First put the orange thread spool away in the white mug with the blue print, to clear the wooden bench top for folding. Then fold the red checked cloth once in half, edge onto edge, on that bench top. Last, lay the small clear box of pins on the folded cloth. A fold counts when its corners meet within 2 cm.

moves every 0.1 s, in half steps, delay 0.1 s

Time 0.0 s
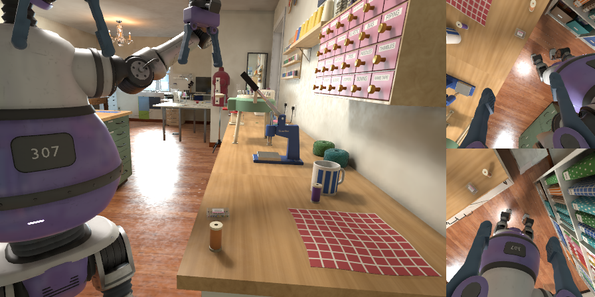C514 R440490352500600500425500434100e372447311 L485488426500600500424500435100e479453503

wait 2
L506504500498498499500
L514508502497494501500
L523514506495488503500
L532520506492484504500
L539528504491482503500e514542515
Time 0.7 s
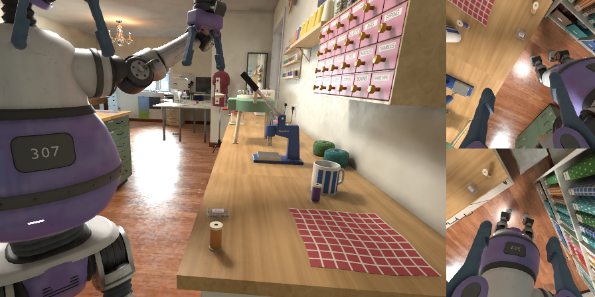C514 R440490351500600500425500434100e372447311 L488490426499600497429497430100e481459505

L543538504491480503500e515546513
L546546500492478506500
L549554497491476508500
L549564491491476508500e529572501
L544574483493478508500e534578492
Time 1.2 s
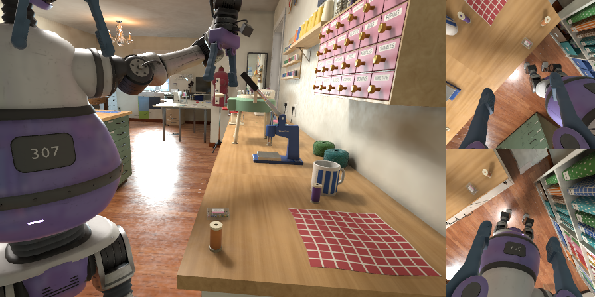C514 R440490351500600500425500434100e372447311 L501503426494599487446486417100e488475508

L538582473496478507500e537582483
L534586461498480508500e538580473
L525590449498484506500e540580462
Re500500500 L515592440501488504500e539576452
L506588430502492501500e538566441
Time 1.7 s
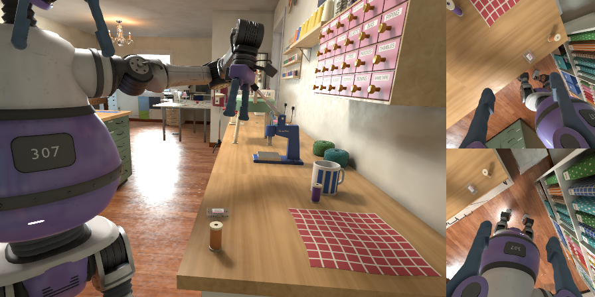C514 R441490351500600500425500434100e372447311 L510527416489598482463480409100e498498499

L497586419503496497500e539562426
L488582416506498496500e536552423
L481574416506500494500e532540422
L474564418506504489500e527532416
L471554421504506487500e522522419
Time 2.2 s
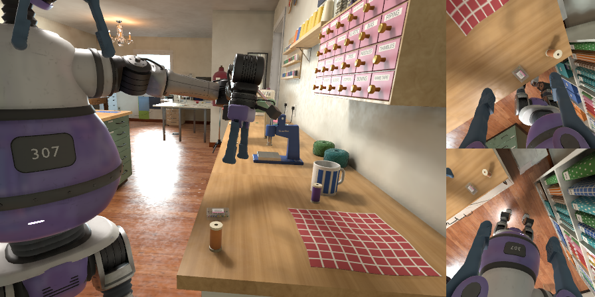C514 R441490351500600500425500434100e372447311 L508549394493599487464485408100e508511477

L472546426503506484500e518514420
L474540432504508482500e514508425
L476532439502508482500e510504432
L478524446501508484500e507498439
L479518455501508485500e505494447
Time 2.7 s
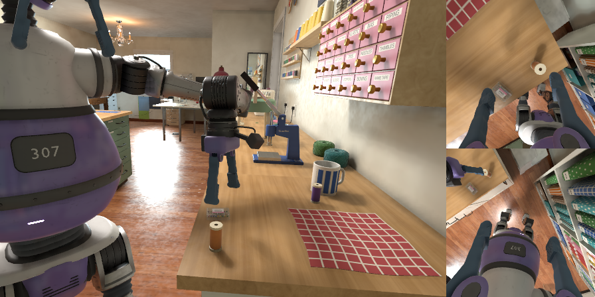C514 R440490351500600500425500434100e372447311 L500560374508599491456495410100e511513456

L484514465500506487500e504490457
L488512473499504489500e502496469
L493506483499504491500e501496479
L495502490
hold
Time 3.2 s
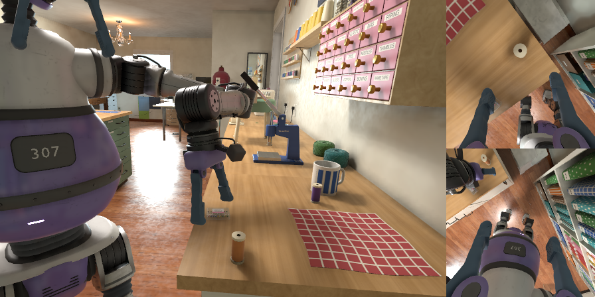C514 R440490351500600500425500434100e372447311 L497563367518598490452500413100e512512448

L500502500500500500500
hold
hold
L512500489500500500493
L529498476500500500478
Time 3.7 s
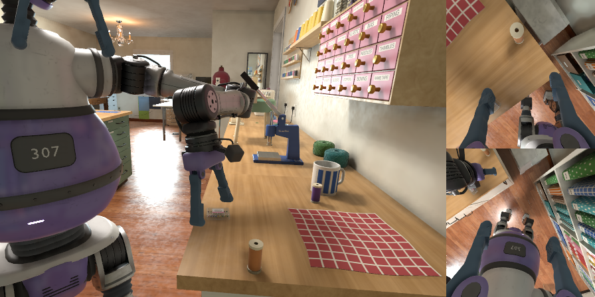C514 R440490351500600500425500434100e372447311 L497563366518598490451500413100e512512447

L543498464
L555498455500500500475
L557498454
L554498459498500499494
L540498467
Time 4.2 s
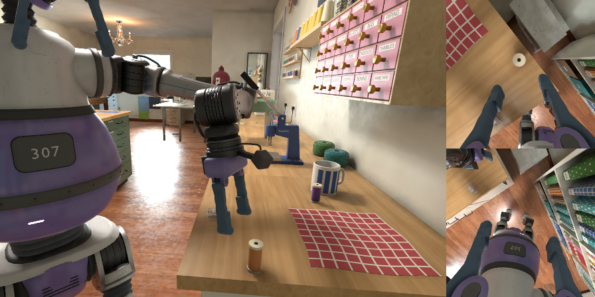C514 R440490351500600500425500434100e372447311 L510563355518598490452500413062e511511439

L526498477
L514500490
hold
hold
hold
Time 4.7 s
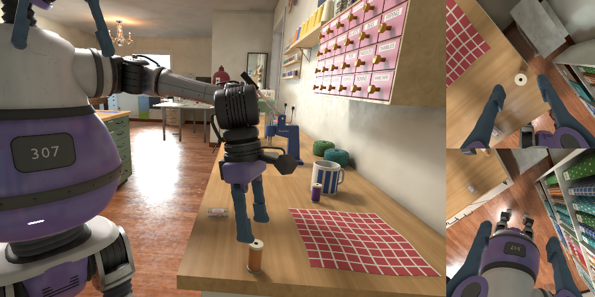C514 R440490351500600500425500434100e372447311 L516563351518598490452500413060e511511437

L503510499501500498496
L505522497501500498492
L506530496500500500500
L506532496499500502490
L505528497
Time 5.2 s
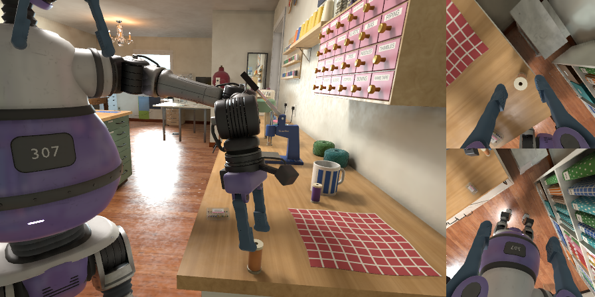C514 R440490351500600500425500434100e372447311 L517569350518598490452500413049e510513436

L505518497
L503510499
hold
hold
L500498500501500498460
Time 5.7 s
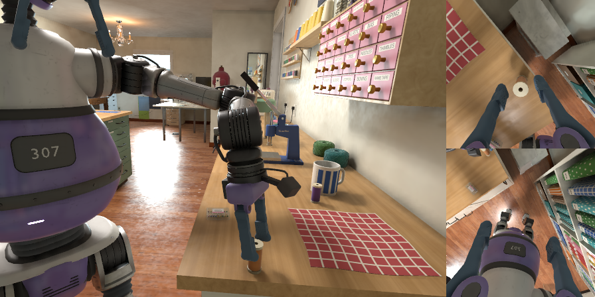C514 R440490351500600500425500434100e372447311 L517571350518598490452500413049e510514436

L500498500501500498460
L500500500500500500460
L500500500499500502460
hold
hold
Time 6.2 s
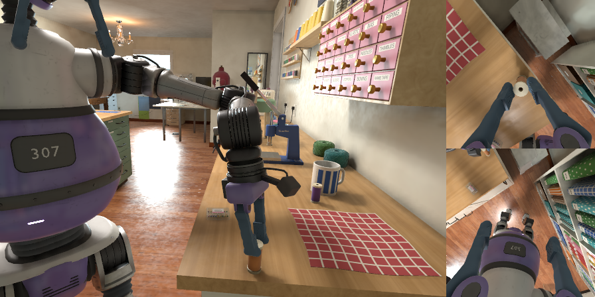C514 R440490351500600500425500434100e372447311 L517571350518598490452500413025e510514436

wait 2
L500484500
L500462500
L502440501
L504428506
L516428528501496498500
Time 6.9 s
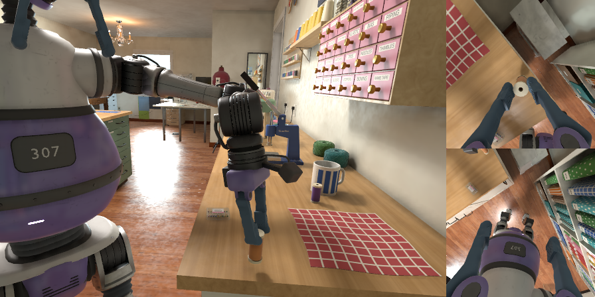C514 R440490351500600500425500434100e372447311 L518562350518598490451500413025e511509436

L531438552501492498500
L544460571500490500500
L551482582500488500500
L556492588501488498500
L556492588501488498500
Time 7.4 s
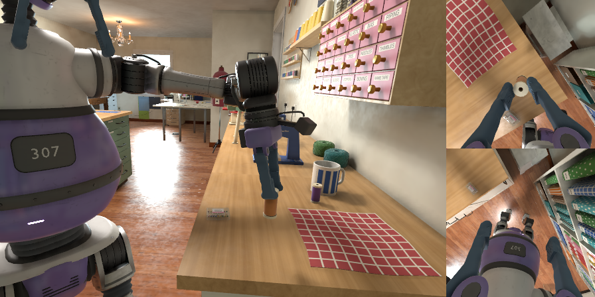C514 R440490351500600500425500434100e372447311 L528550368520598491459500409025e513504454

L554492587500488500500
L553494589500486500500
L554494587501486498500
L554492587501488498500
L554490587501488498500
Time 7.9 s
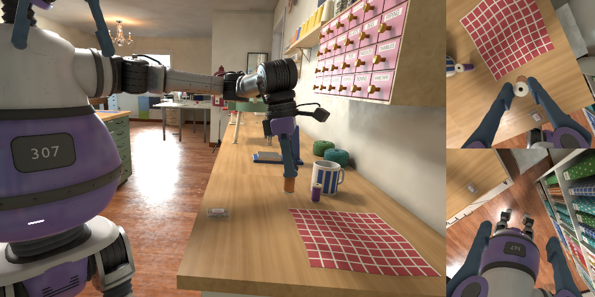C514 R440490351500600500425500434100e372447311 L544548392522597493471500404025e510502475

L554492587501488498500
L554492587501488498500
L554492587501486498500
L554492587501486498500
L554492587500488500500
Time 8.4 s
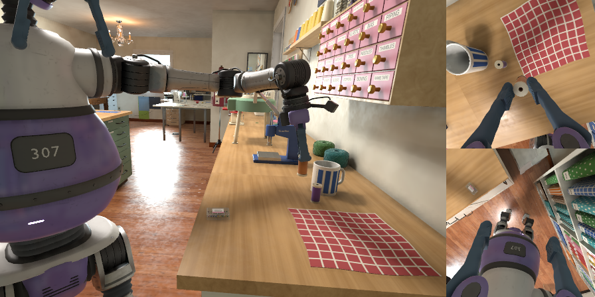C514 R440490351500600500425500434100e372447311 L559545416524597496483500402025e504499489

L554492587500488500500
L552492584501488498500
L545494574501490498500
L537496561501492498500
L526496544501492498500
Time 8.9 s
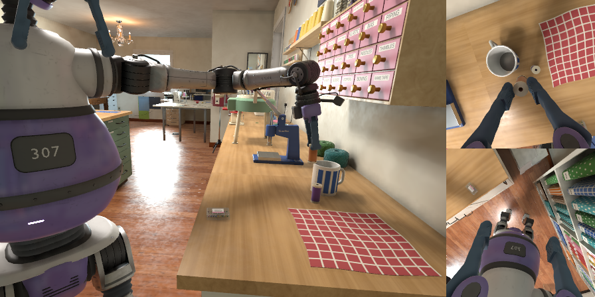C514 R440490352500600500425500434100e372447311 L572543439525597498493500400025e501497495

L518496529
L508498513501498498500
L503500503
hold
hold
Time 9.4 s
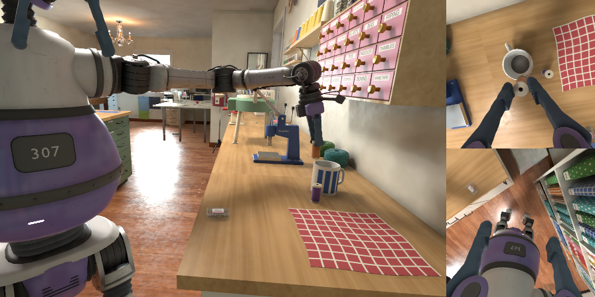C514 R440490351500600500425500434100e372447311 L576543444526597499496500400025e500497496

L515502501
L532506500
L544518500
L546530500499500502500
L531546502
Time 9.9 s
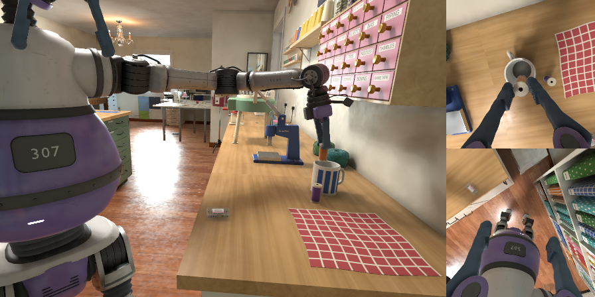C514 R440490351500600500425500434100e372447311 L584547444525597499496500400025e504499489

L512556502501500503500
L502550501
L500540500499500502500e504504495
L501538498499500504500e505500491
L500534500
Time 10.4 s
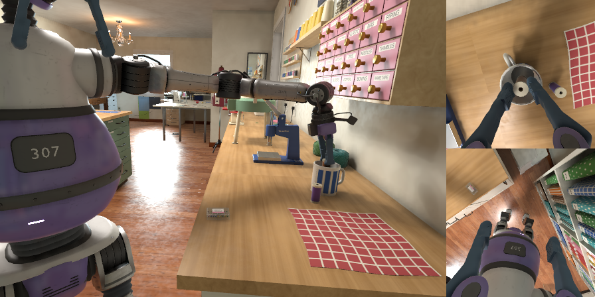C514 R440490351500600500425500434100e372447311 L586560444522598499496500400025e505501486

L500530500
L499526502501500503510
L500514500501500503506
hold
hold
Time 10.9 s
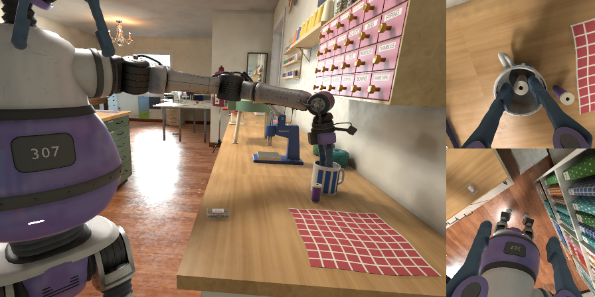C514 R440490351500600500425500434100e372447311 L586565444521598499496500400032e506502485

hold
hold
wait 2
R507512504499496496500 L498484499
R515526507496490492493 L496466499
R522538511496484488500 L495448496
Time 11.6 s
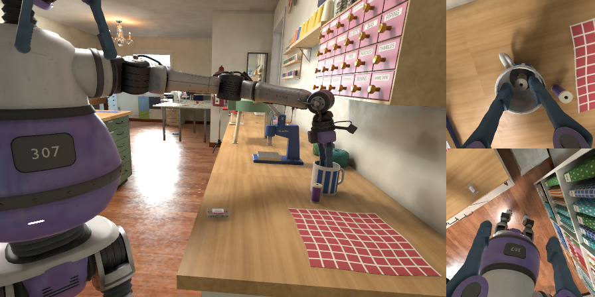C514 R442493352503600499427501431100e373448311 L586561444521598499496500400031e506501486

R529550516495480484487 L494442492499500497503
R534560518494476481500 L495444471
R538566519494474481493 L493456449501500498512
R540568519492474479500e518522497 L489482431
R540568519493474477494e518522497 L483506425500500500511
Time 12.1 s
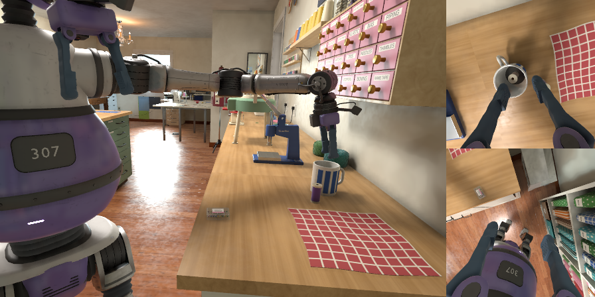C514 R452509357521598495445508417080e378455309 L583549434523597499496500400043e507500483

R539566521492472479500e520526498 L478522419
R539566521492472479494 L475534416499502502510
R540566519492474479500 L474538413501502504500
R539566521492474479493 L475538414501502504511
R539568521493472477500 L475538416
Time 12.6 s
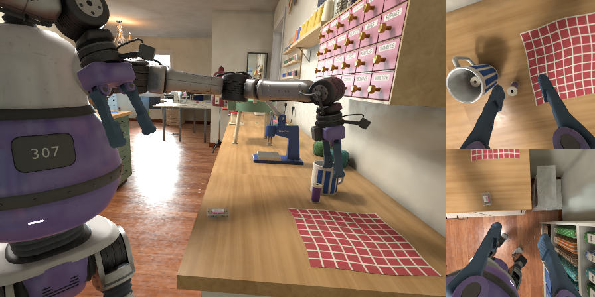C514 R463528363542591496471509405062e384463309 L577558411520598499494500400073e511504470

R539568521495472477494 L474538418499500502510
R539566521494474479500 L476536420499500502500
R539566521492474479494 L477536423499502502507
R539564521492474479500 L481536435499502502500
R538564519492474479495 L485536449499500502500
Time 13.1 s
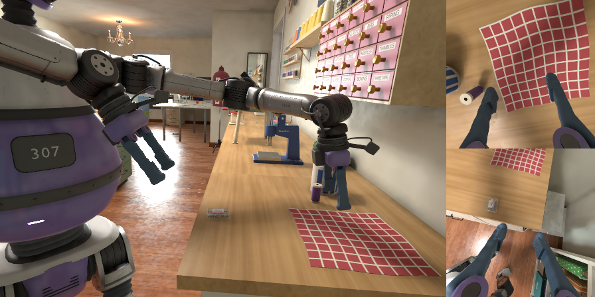C514 R474547369559581504499506400050e391476310 L570568389518598499494500400089e512509454

R532556517494478481500 L489540469499500502500
R527546515495482484500 L494542485
R520534511496486488500 L499538496
R513522506498490493500 L501530498
R506510500499496496500 L500514500
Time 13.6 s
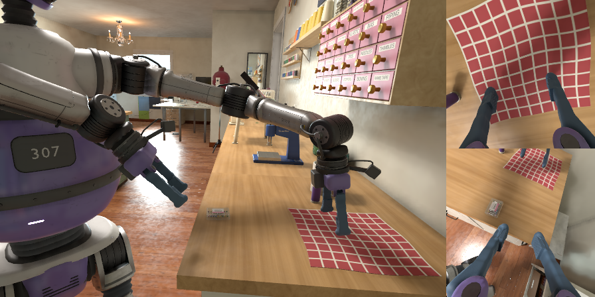C514 R480558373568573511516500401045e395486311 L569578385517598499494500400089e512513449

R502504501
hold
hold
L500502500
L501510498
L501516498
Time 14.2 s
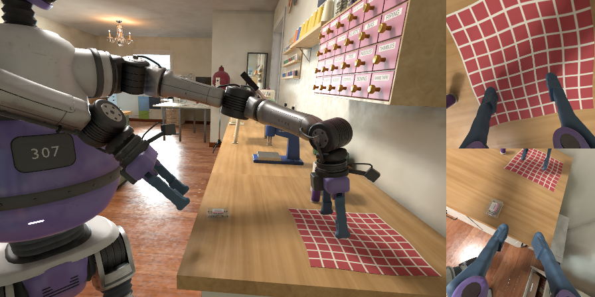C514 R481559373569572511516500401045e395487311 L569579385517598499494500400089e512513449

L501518498
L501516496
L499512497
hold
L491508495
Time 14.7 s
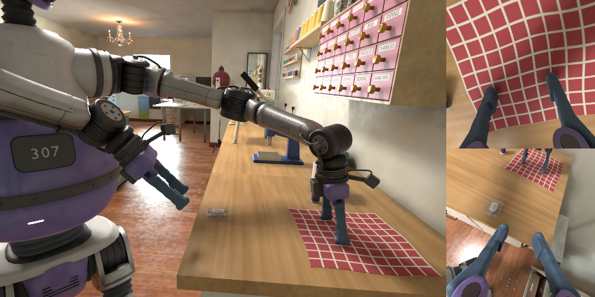C514 R480559373569572511516500401045e395487311 L569582384518598499494500400089e511515447

L482508490500498500500
L470506484500494500500
L463506479499494502500
L456506475499494502500
L449506471500492500500
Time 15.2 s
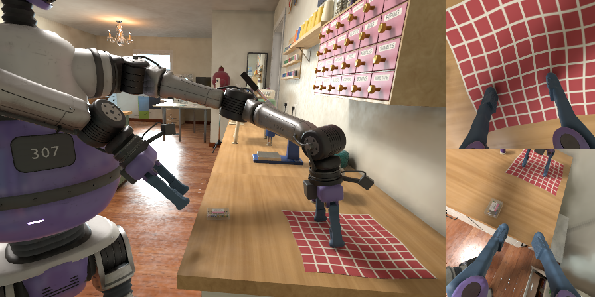C514 R481559373569572511516500401045e395487311 L562582380518598499497500400089e511515448

L447506470500490500500
L447506470499490502500
L447506470499492502500
L446506472499492502500
L446506472499490502500
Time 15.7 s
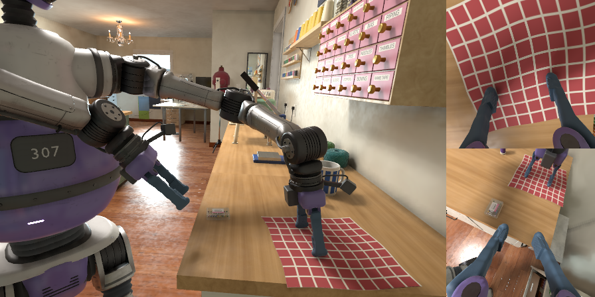C514 R481559373569572511516500401045e395487311 L548582372518598501505500400089e511516446

L446506472500490500500
L444506478500492500500
L442506483499494502500
L440506489499494502500
L441506495
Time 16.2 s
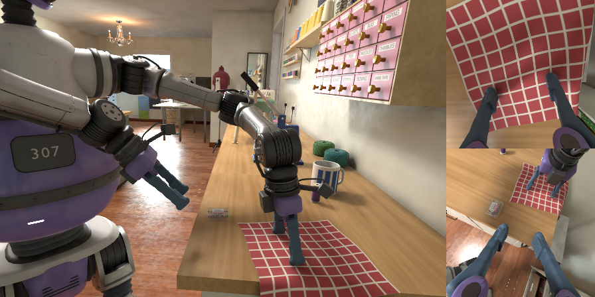C514 R481559373569572511516500401045e395487311 L534582366518598502513500401089e510518443

L448506500500496500500
L457506503
L468506502499498502500
L479506501499498502500
L487506500
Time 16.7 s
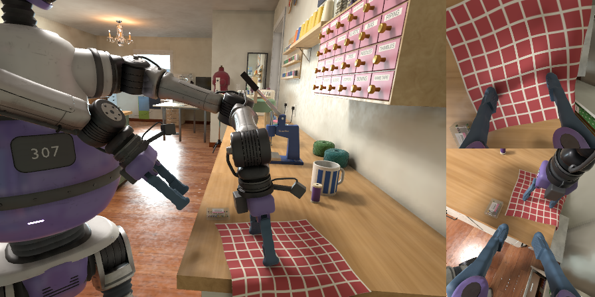C514 R481559373569572511516500401045e395487311 L522582366518598503516500401089e510518444

hold
L497506501
hold
R503500499 L497504501
R515506494 L497490501
R529514488 L504476501500500500492
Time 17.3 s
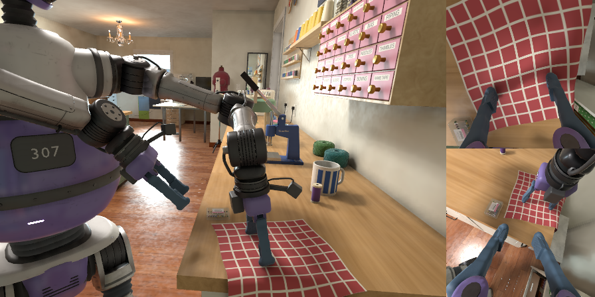C514 R482559373569572511516500401045e395488312 L521582366517598503516500401089e510518444

R543520485 L524466504501500496500
R555526480 L545468504500498494477
R562530476 L570480506501498490500
R567534476 L588492508502500486483
R569534474 L592496509502500486500
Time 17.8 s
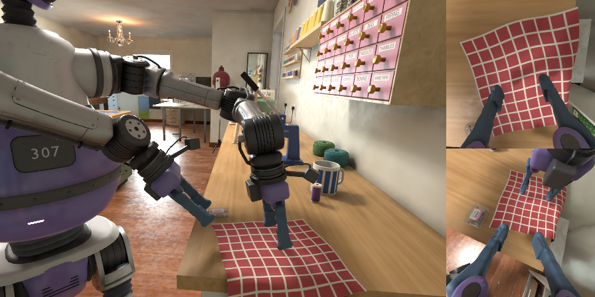C514 R497567367568572511516500401045e401493319 L536575367525597504516500401054e511514444

R565532475e524546535 L587498510502500486490
R553530479e516550528 L571504508502500488500
R538532485 L551512504501500490500
R522530490 L529520501
R507526498e503528509 L508522501
